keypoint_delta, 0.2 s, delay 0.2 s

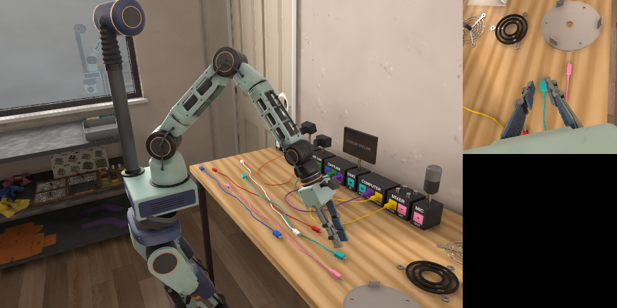R 283 620 853, 38 87 -33, -66 1 -75, 29. Base. Camera 685, -2 36 93, 100 6 0

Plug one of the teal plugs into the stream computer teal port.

R497510494500500497498500499 B500500500
